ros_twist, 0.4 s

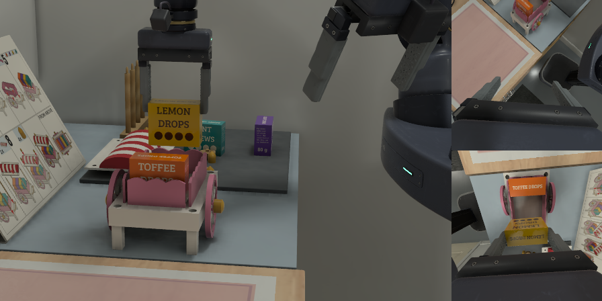R 545 -11 198, 0 -1 -100, 99 -16 0, 82. L 356 405 314, 22 -41 -89, -88 -47 0, 110. Base. Camera 546 1111 444, -7 -96 -28, -100 7 2

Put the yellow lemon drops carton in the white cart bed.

right_twist: {linear: {x: 0.018, y: 0.027, z: -0.036}, angular: {x: 0.01, y: -0.01, z: -0.06}}
right_gripper: {position: 0.072}
left_twist: {linear: {x: 0.000, y: 0.000, z: 0.000}, angular: {x: 0.00, y: 0.00, z: 0.00}}
left_gripper: {position: 0.110}
cmd_vel: {linear: {x: 0.000, y: 0.000}, angular: {z: 0.000}}
